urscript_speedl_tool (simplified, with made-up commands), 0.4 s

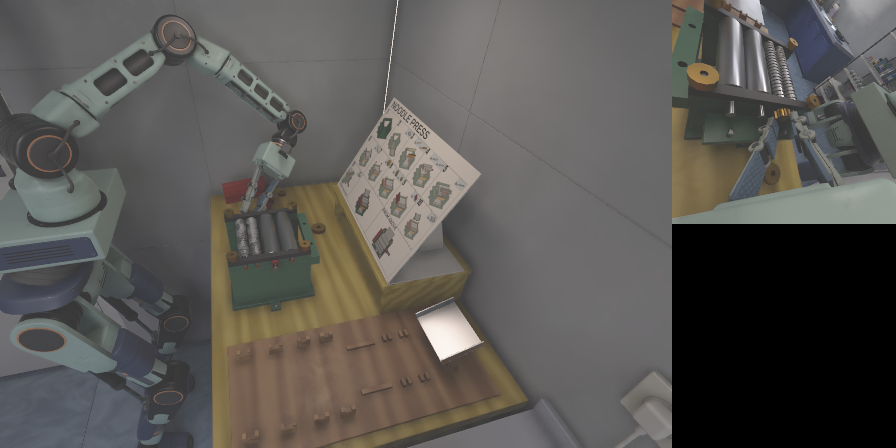R -202 565 773, -32 53 -78, -68 -71 -20, 23. Base. Camera 700, 3 62 79, 100 -4 0

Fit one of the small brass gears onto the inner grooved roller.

speedl(in_tool([0.001, 0.001, 0.002, 0.00, 0.00, 0.00]), a=5)
rq_move(194)
set_base([0.000, 0.000, 0.000])
